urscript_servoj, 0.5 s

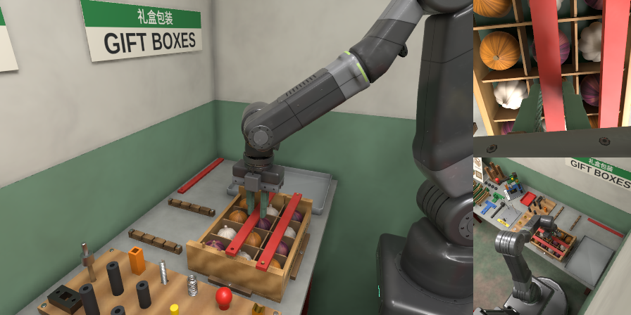R joints -19 27 99 0 55 112, 471 75 100, 0 0 -100, -100 4 0, 21. Torso joints 387. Base. Camera 291 637 499, 35 -85 -40, -92 -38 0
servoj([-0.3380, 0.4649, 1.7263, -0.0025, 0.9517, 1.9490])
rq_move(206)
set_torso([0.387])
set_base([0.000, 0.000, 0.0000])

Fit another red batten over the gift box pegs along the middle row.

servoj([-0.3377, 0.4834, 1.7364, -0.0026, 0.9232, 1.9488])
rq_move(255)
